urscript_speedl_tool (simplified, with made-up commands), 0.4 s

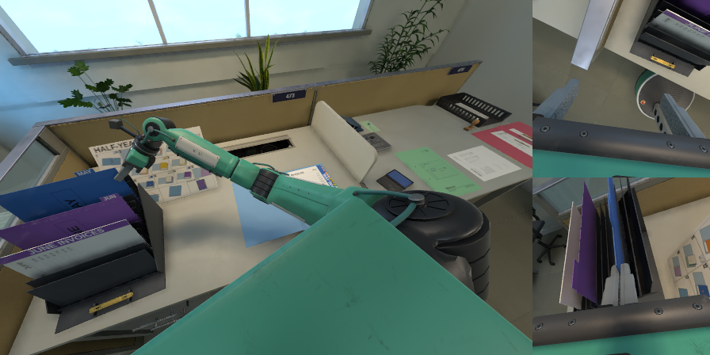R -467 436 367, -71 56 -43, -37 22 90, 0. L -682 286 -23, 0 100 0, 83 0 56, 110. Base. Head -34 50. Camera 719, 0 77 64, 100 0 0

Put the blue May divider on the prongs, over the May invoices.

right: speedl(in_tool([0.048, -0.001, -0.033, 0.00, 0.00, 0.00]), a=5)
right: rq_move(254)
left: speedl(in_tool([0.000, 0.000, 0.000, 0.00, 0.00, 0.00]), a=5)
left: rq_move(0)
set_base([0.000, 0.000, 0.000])
set_head([0.00, 0.00])
